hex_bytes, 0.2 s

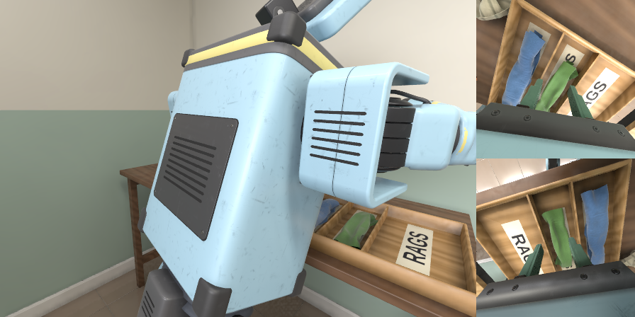R 357 235 642, 3 100 3, -74 0 67, 50. L 439 237 799, -1 100 0, 90 0 -44, 50. Base. Camera 1246, 0 22 97, 100 -2 0

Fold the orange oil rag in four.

8008008008008008008BB8008008008008008008BA7F2844809
